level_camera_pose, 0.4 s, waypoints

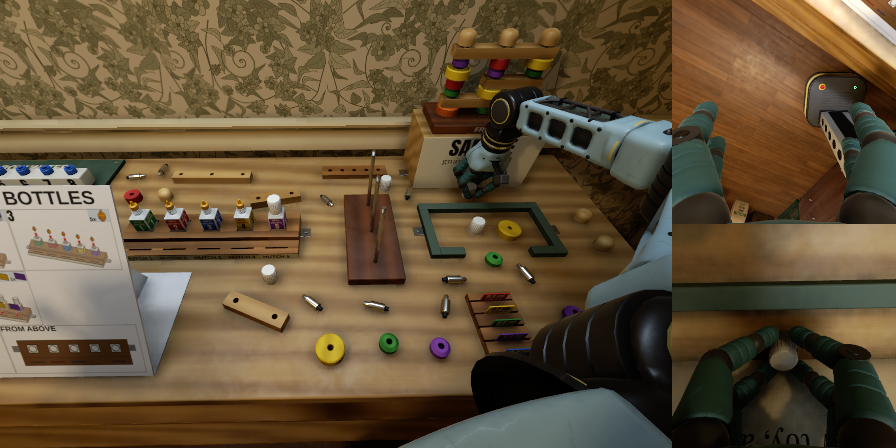R 329 489 566, 0 99 14, -100 0 -1, 8, tips 19 -12 131, 19 12 131, -19 14 131, -19 -14 131. L -488 277 -45, 0 100 0, 86 0 51, 112, tips 19 66 131, 19 -66 131, -19 -66 131, -19 66 131. Base. Head -30 48. Camera 519, 0 74 67, 100 0 0
R582622392500599514400500499008t500500500i500500500m500500500r500500500 L378569239500600500586500551112t500500500i500500500m500500500r500500500 B500500500 E500500

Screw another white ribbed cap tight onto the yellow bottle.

R582622392500599514400500499000t500508500i500492500m500494500r500506500
